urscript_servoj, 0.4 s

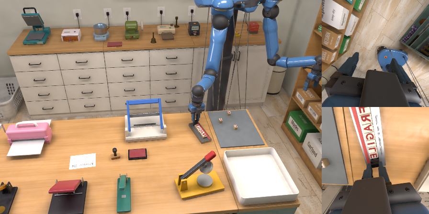R joints 49 13 94 0 -106 -44, 361 -542 67, 0 0 -100, -9 -100 0, 21. L joints 26 11 102 0 -114 -26, 451 395 101, 0 0 -100, 0 -100 0, 94. Torso joints 796. Base. Camera 1580 -1398 1266, -72 36 -60, 44 90 0
servoj([0.8614, 0.2188, 1.6428, 0.0019, -1.8580, -0.7690]) # right
rq_move(198) # right
servoj([0.4511, 0.1944, 1.7883, -0.0001, -1.9829, -0.4511]) # left
rq_move(0) # left
set_torso([0.796])
set_base([0.000, 0.000, 0.0000])

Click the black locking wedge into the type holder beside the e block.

servoj([0.8603, 0.2120, 1.6000, 0.0019, -1.8066, -0.7681]) # right
rq_move(255) # right
set_base([0.000, 0.000, 0.0004])
